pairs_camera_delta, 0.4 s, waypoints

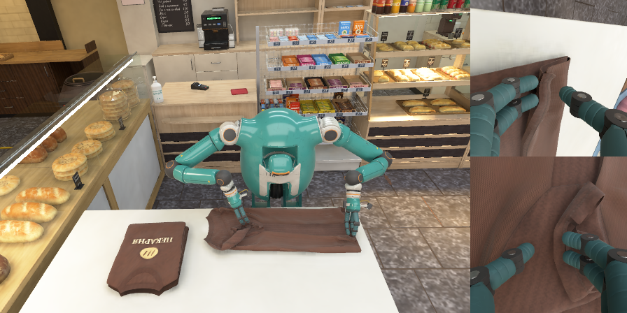R 44 290 1461, 40 84 37, 8 37 -92, 30, tips 0 -24 145, 12 23 146, -12 23 147. L 507 327 1346, -7 99 -13, -3 -13 -99, 23, tips 0 20 145, 12 -19 147, -12 -19 147. Base. Camera 1910, -5 -84 -54

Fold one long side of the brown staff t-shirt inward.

R: position x=-8 y=-18 z=+15 rotation rx=+7.1 ry=-0.5 rz=-2.4 grip=+10 thumb thumb_x=+0 thumb_y=-5 thumb_z=+0 index index_x=+0 index_y=+7 index_z=+0 middle middle_x=+0 middle_y=+6 middle_z=+0 | L: position x=+1 y=-14 z=+11 rotation rx=+11.4 ry=-0.3 rz=+2.1 grip=+10 thumb thumb_x=+0 thumb_y=+6 thumb_z=+0 index index_x=+0 index_y=-6 index_z=+0 middle middle_x=+0 middle_y=-7 middle_z=+0 | base forward=+0 left=+0 turn_left=+0.0
